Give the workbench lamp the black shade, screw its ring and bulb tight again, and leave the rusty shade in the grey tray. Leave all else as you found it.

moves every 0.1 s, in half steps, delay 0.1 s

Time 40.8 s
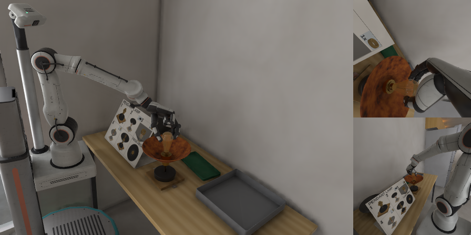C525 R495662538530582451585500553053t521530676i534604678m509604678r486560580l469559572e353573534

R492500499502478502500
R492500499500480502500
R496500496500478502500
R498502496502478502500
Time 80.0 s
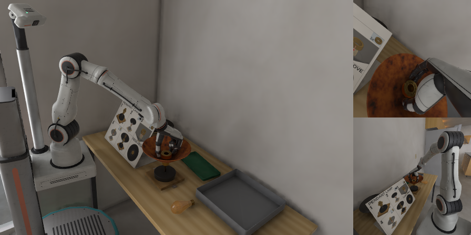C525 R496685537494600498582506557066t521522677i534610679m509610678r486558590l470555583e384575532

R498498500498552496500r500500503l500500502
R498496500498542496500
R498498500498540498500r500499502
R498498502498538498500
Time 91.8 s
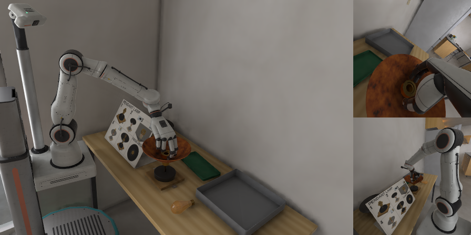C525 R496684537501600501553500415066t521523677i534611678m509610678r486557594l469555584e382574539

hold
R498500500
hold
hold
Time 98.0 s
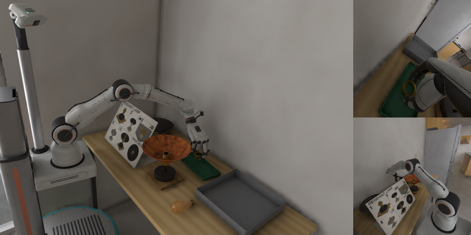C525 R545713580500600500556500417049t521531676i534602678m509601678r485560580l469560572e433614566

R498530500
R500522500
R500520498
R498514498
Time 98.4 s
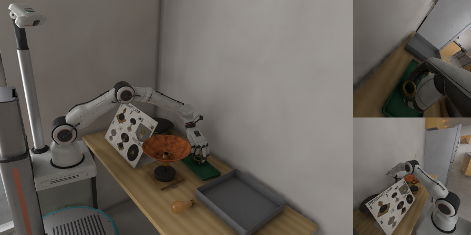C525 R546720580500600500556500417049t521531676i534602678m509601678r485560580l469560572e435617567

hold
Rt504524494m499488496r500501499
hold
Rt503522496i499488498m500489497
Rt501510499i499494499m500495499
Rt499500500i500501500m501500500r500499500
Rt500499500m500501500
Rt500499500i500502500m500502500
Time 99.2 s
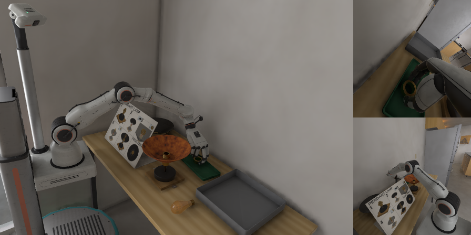C525 R546720580500600500556500417052t521529677i534603678m509602678r486560580l469560572e435617567

R498502498500498500500t500498500i500502500m500502500
Rt500497500i500504500m500504500
R498484498t500496500i500504500m500505500r500497504l501498505
R498466500r500498509l500498504
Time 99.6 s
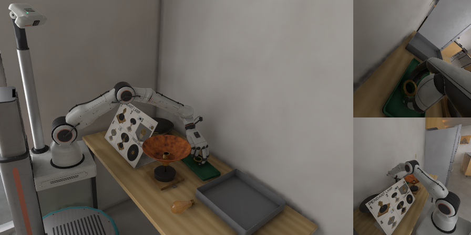C525 R545720580500600500557500418056t521527677i534605678m509605678r486560580l469560572e435617566

R500446498r500499507l501497508
R500436496502502502500r500500504l500499505
R499424492502504502500r500500503l500500504
R496410486504506504500r500500503l500500502
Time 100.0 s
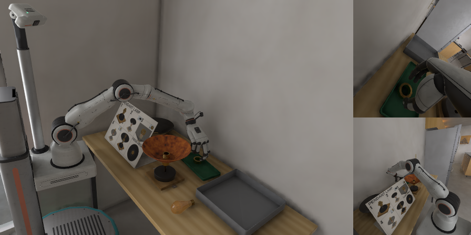C525 R545709580500600501556501417063t521524677i534608678m509609678r486557588l469556580e432611565

R493396477509510505500r500500503l501500502
R490396469511516507500r500500503l501500502
R486396461515520510500r500500503l501500502
R481402454517524512500
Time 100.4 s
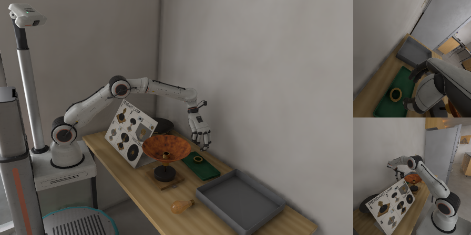C525 R544687575497600508548508412063t521524677i534608678m509609678r486557592l470556583e430606559

R474404445521526510500l500499501
R465410442521526510500
R458414434523528509500
R452422431523528509500
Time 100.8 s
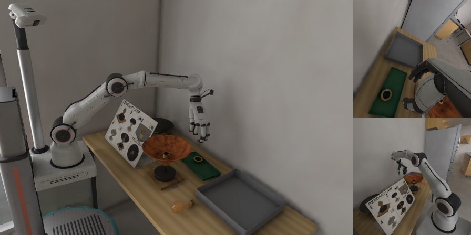C525 R538667564494597524529525408063t521524677i534608678m509609678r486557594l469556584e426600551

R445430426523528507500
R439436424523528505500
R433444421525528505500
R429452422525528503500
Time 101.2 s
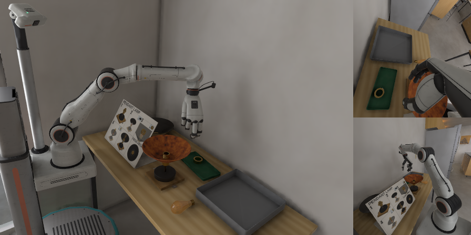C525 R526651549498590543508543410063t521524677i534608678m509609678r486557594l469555584e416589540

R425460420522528501500
R419466421522528501500
R415474421524528501500
R415482425524528499500
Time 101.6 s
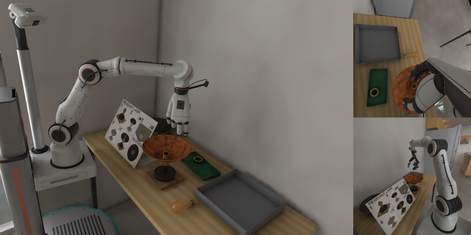C525 R511643533509581558490559420063t521524677i534608678m509609678r486557594l469555584e398579531

R411490428522528498500
R410496430522528496500
R410504436521528494500
R411512440519528494500
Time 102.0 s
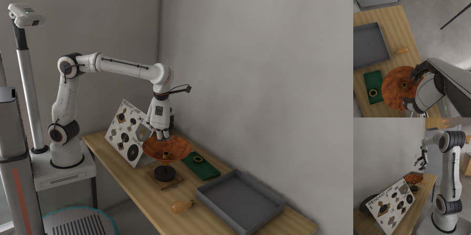C525 R493641518526568569477573436063t521524677i534608678m509609678r486557594l469555584e379574530

R414522447519528494500
R416530453519528492500
R422538465519528490500
R427546476519528488500
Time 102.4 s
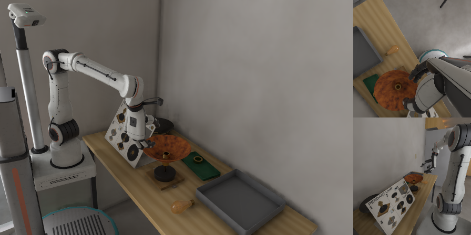C525 R476645507547553571471585455063t521524677i534608678m509609678r486557594l469555584e363573536

R441558493517528488500
R451570508515528488500
R475578525513522490500
R499584542509518493500
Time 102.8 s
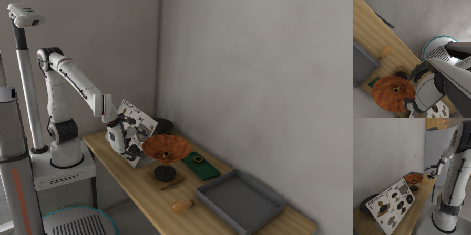C525 R465658506566537565474593474063t521524677i534608678m509609678r486557594l469555584e356574544

R517572544504512496500
R522548536
R523532526498502502500
R523526522
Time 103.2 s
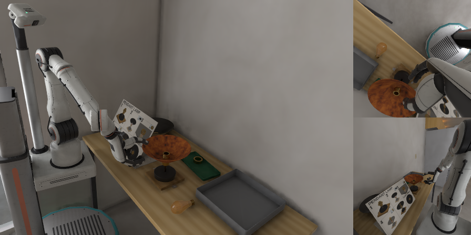C525 R468671513572532562476595479063t521524677i534608678m509609678r486557594l469555584e355574543

R520522518
R520520518
R514512513
R507504505500500500500
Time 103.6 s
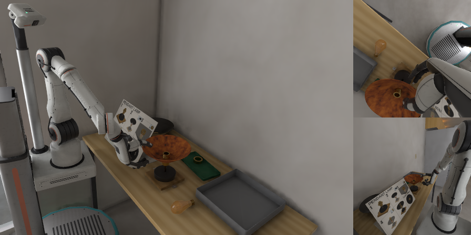C525 R473677518572533562475595479063t521524677i534608678m509609678r486557594l469555584e358573539

hold
hold
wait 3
R502500502
hold
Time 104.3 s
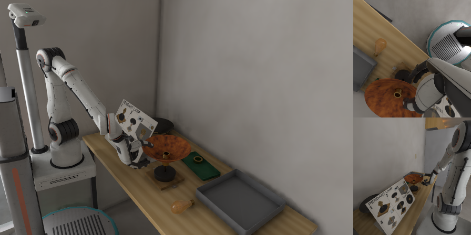C525 R473677518572532562475595479063t521524677i534608678m509609678r486557594l469555584e359573539

hold
hold
Rt502515500i496492500m497492500
Rt501517501i498494501m496493502
Rt502519500i499487498m497487497
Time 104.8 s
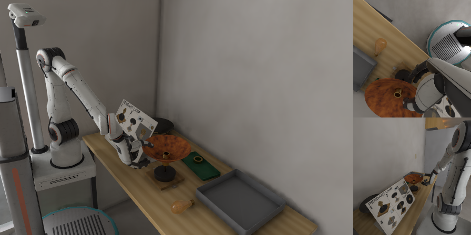C525 R474677518572532562475595479051t522532677i532604678m507604678r486557594l469555584e359573539

Rt502520498i500486497m500487495
Rt503522496i499486497m501487495
Rt503521496i499489498m501489497
Rt503515496i499490497m500490497
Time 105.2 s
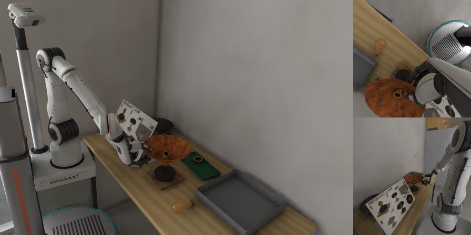C525 R474677518572532562475595479009t525558674i531588676m506589674r486557594l469555584e359573539

Ri499489497m500490497
Rt501513495i499489496m500490496
Rt501519493i499490497m501489496
Rt501525490
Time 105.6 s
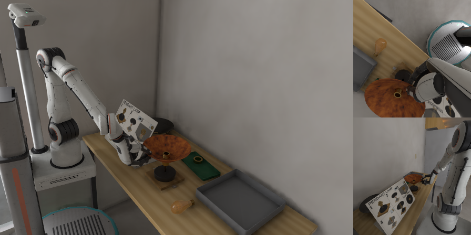C525 R474677518572533562475595479000t526562674i531583675m505582672r486557594l469555584e359573539

Rt501527488
R500496500t500530485
R502486500t500532483
R502476500
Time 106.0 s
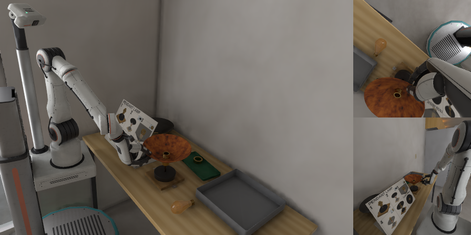C525 R474677518571533562475594478000t526564674i531584675m506583673r486557594l469555584e358573540

R500470500
R500468500t495509495
R500468500t494511494
R502468498t494515493
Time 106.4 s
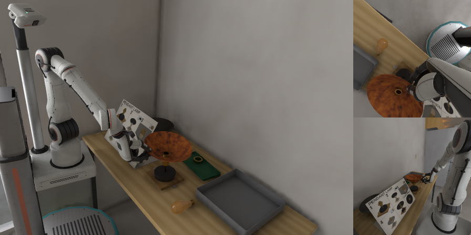C525 R474671518571534562474594478000t525562674i531584675m506582673r486557594l469555584e355573541

R513468494502502498500t496522491
R529470491502506498500t496525490m501492497
R559482487502514498500t496526489
R585494486502520498500
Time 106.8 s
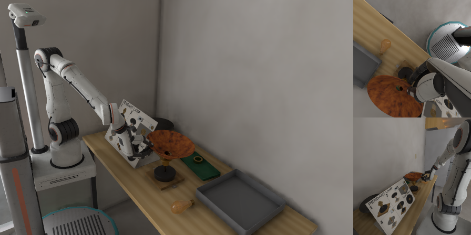C525 R479665517573534559474594479000t522562675i531583675m506582673r486557594l469555584e358573539

R597504483500524498500
R598510481500524498500
R602516480502524496500
R598520481502524496500
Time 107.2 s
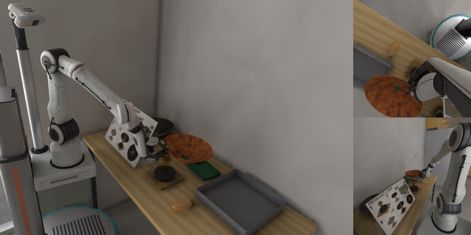C525 R501666512582534546470594484000t521562675i531584675m506583674r486557594l469555584e372573532

R598520481500524496500
R596522481500524496500
R596524481500524496500
R596526481500524496500
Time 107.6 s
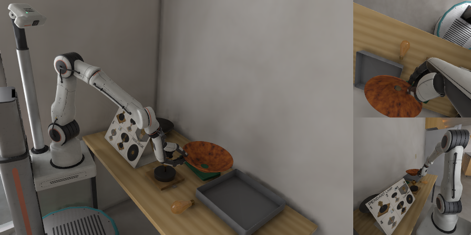C525 R521671508588534533468594489000t521562675i531584675m506583674r486557594l469555584e385575528

R598528481500524496500
R597532483500524496500
R595534483500524496500
R595536483500524496500
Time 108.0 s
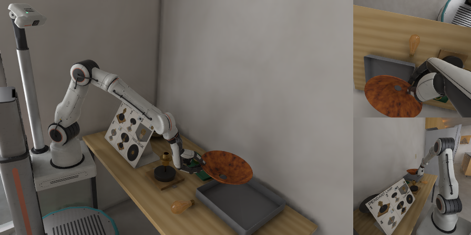C525 R543678503592534518466594494000t521562675i531584675m507583674r486557594l469555584e403582525

R591540484500524496500
R583542487500522496500
R559540491500516496500
R535534492
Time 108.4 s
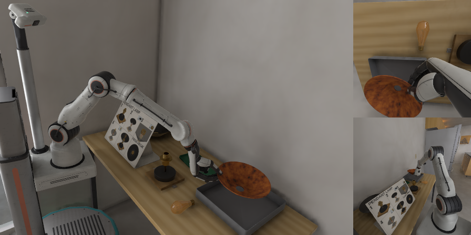C525 R563687499594534502466594500000t521562675i531584675m507583674r486557594l469555584e421594523

R514516496
R500502500500502496500
R496494500
R498496500498500496500
